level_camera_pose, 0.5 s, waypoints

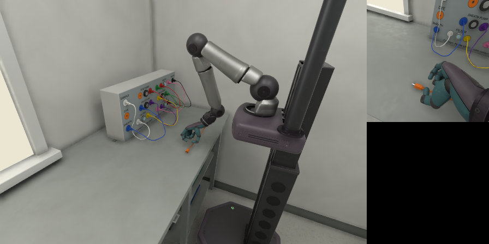R 54 571 870, -17 90 -40, -92 0 39, 13, tips 18 27 106, 17 67 108, 6 43 75, -10 40 66, -21 39 60. Base. Camera 1455, 2 45 89, 100 -4 0
R514643467483590460408500539013t500500500i500500500m500500500r500500500l500500500 B500500500

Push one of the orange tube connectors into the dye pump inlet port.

R512655462482590460409500540013t500499501
